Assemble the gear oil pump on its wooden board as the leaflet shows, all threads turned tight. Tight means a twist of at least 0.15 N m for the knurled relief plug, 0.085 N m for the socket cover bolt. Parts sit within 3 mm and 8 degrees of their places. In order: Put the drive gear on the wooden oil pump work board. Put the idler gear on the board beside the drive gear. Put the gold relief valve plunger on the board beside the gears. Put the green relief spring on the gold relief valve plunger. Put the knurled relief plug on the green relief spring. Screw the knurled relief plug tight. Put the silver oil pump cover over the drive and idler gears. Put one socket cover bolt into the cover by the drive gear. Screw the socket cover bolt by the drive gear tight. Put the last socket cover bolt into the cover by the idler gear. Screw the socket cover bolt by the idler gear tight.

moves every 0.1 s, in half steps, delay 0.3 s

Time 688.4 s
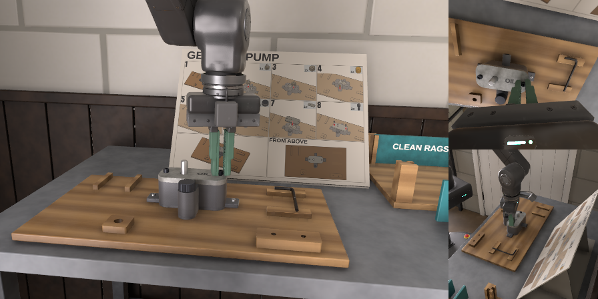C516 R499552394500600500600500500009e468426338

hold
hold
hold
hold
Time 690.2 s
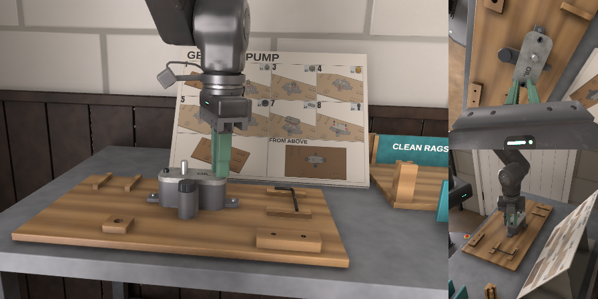C516 R499552394500600500451500587016e468426338

R500500498502390500500
R500500500502390500500
R500498498500390498500
R500498498500390498500
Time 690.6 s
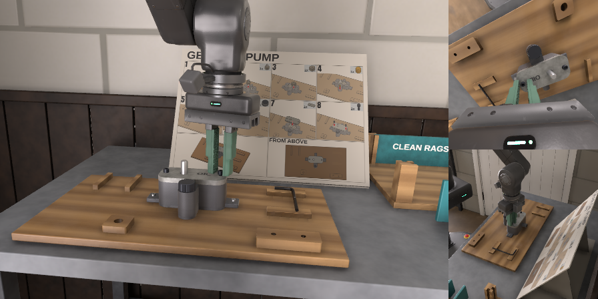C516 R499552394499600500402499522016e468426338

R500498498500390500500
R500498498500390500500
R500500498500390500500
R500498498502390500500
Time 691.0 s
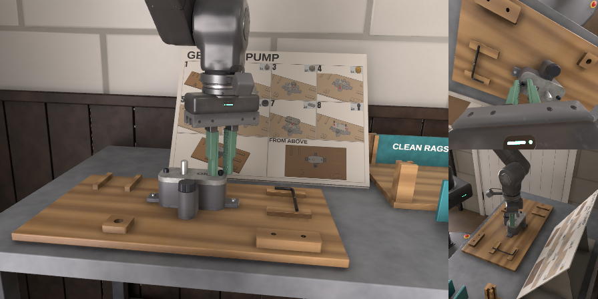C516 R499552394500600500418500442016e468426338

R500498498502390500500
R500498498500390500500
R500500498500390500500
R500500500500390500500
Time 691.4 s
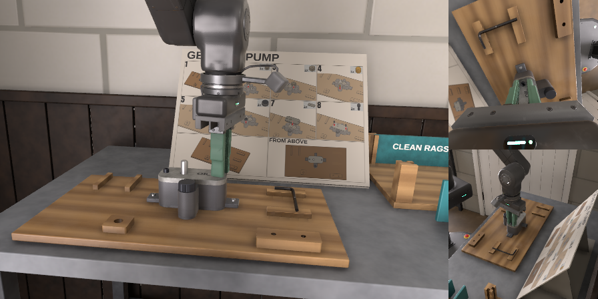C516 R499552394500600500488500401016e468426337

R500498498500390500500
R498498498502398500500
R500498498502436500500
hold
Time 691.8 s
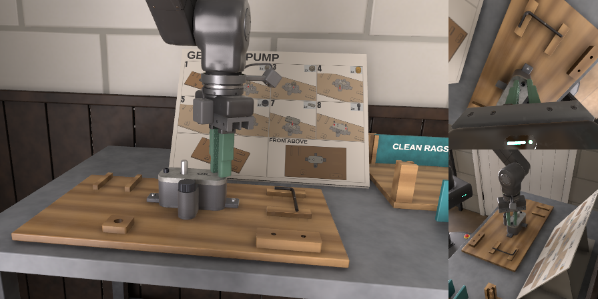C516 R499552394500600500566500425016e468426338

R500498498500496500500
R500498498500500500484
hold
hold
